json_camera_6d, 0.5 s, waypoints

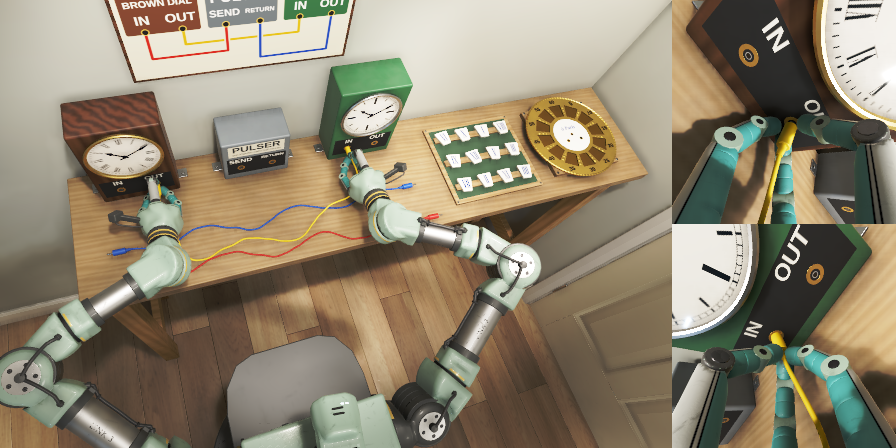R 38 -163 1147, -34 -68 64, -3 69 72, 0, tips 0 -10 142, 3 7 146, -5 5 146. L -406 -76 1038, -33 -67 67, 2 -71 -70, 14, tips 0 23 141, 9 -6 147, -9 -6 149. Base. Camera 995, 14 -43 -89
{"right": {"position": [0.038, -0.163, 1.147], "rotation": [0.940, -0.222, 0.259, -0.034, 0.694, 0.719], "gripper": 0.000, "thumb": [0.000, -0.010, 0.142], "index": [0.003, 0.007, 0.146], "middle": [-0.005, 0.005, 0.146]}, "left": {"position": [-0.406, -0.076, 1.038], "rotation": [-0.944, 0.215, -0.248, 0.022, -0.713, -0.700], "gripper": 0.014, "thumb": [0.000, 0.023, 0.141], "index": [0.009, -0.006, 0.147], "middle": [-0.009, -0.006, 0.149]}, "base": [0.000, 0.000, 0.000]}

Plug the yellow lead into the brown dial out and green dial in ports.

{"right": {"position": [0.036, -0.169, 1.155], "rotation": [0.941, -0.220, 0.257, -0.029, 0.703, 0.711], "gripper": 0.008, "thumb": [0.000, 0.001, 0.137], "index": [-0.015, -0.009, 0.130], "middle": [0.015, -0.009, 0.130]}, "left": {"position": [-0.402, -0.064, 1.033], "rotation": [-0.944, 0.214, -0.250, 0.020, -0.721, -0.693], "gripper": 0.014, "thumb": [0.000, 0.023, 0.146], "index": [0.011, -0.005, 0.148], "middle": [-0.009, -0.006, 0.148]}, "base": [0.000, 0.000, 0.000]}
